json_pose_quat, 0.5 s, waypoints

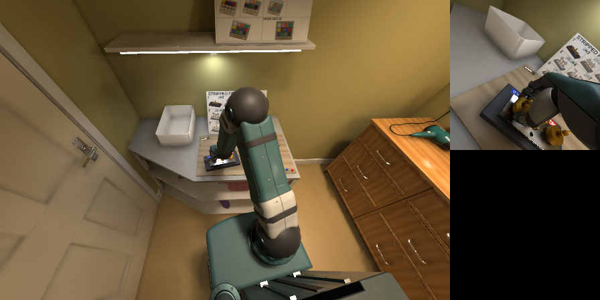R 543 114 72, 1 10 -100, 100 6 2, 27, tips 14 25 124, 24 67 125, 6 68 125. Base. Head -12 52. Camera 14 157 821, 61 -13 -78, -21 -98 0
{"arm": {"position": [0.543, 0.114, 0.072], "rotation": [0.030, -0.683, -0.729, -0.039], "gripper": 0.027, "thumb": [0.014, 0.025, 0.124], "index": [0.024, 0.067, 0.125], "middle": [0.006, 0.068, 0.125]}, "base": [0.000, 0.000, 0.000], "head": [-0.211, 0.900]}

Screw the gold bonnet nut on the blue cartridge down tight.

{"arm": {"position": [0.541, 0.111, 0.071], "rotation": [0.156, -0.819, -0.480, -0.272], "gripper": 0.013, "thumb": [0.017, 0.039, 0.121], "index": [0.023, 0.059, 0.123], "middle": [0.006, 0.061, 0.123]}}
